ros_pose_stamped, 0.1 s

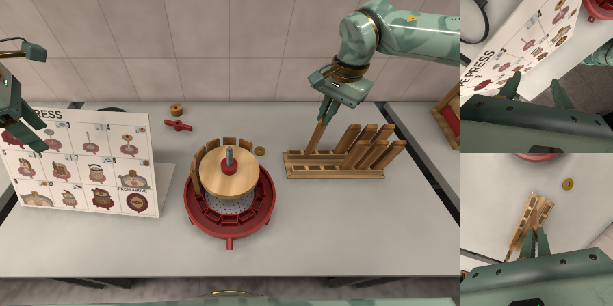R 516 -252 1073, 0 -1 -100, 77 64 -1, 7. L 403 373 1139, 0 -1 -100, -85 -52 1, 61. Base. Head -1 52. Camera 120 -1 1434, 62 -1 -79, -1 -100 0
right_pose: {position: {x: 0.5156, y: -0.2516, z: 1.0732}, orientation: {x: -0.426, y: -0.905, z: 0.004, w: 0.001}}
right_gripper: {position: 0.0068}
left_pose: {position: {x: 0.4033, y: 0.3731, z: 1.1387}, orientation: {x: 0.872, y: -0.489, z: 0.001, w: 0.004}}
left_gripper: {position: 0.0606}
base: {forward: 0.0000, left: 0.0000, turn_left: 0.000}
head: {pan: -0.014, tilt: 0.906}

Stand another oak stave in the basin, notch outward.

right_pose: {position: {x: 0.4966, y: -0.2109, z: 1.0787}, orientation: {x: -0.258, y: -0.966, z: 0.004, w: 0.001}}
right_gripper: {position: 0.0000}
left_pose: {position: {x: 0.4029, y: 0.3732, z: 1.1386}, orientation: {x: 0.872, y: -0.489, z: 0.001, w: 0.004}}
base: {forward: 0.0000, left: -0.0001, turn_left: 0.000}
